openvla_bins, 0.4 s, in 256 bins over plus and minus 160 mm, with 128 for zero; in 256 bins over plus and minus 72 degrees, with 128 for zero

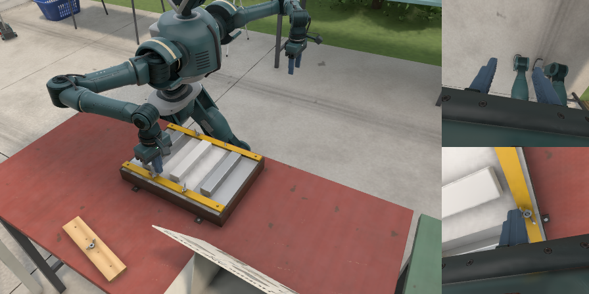R -201 71 1072, 5 75 66, -63 54 -57, 0. L 311 -335 1408, 6 75 66, -55 57 -61, 57. Base. Camera 842, -5 -75 -66

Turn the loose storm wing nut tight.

113 143 113 127 106 110 0 128 128 128 128 128 128 132 128 128 128
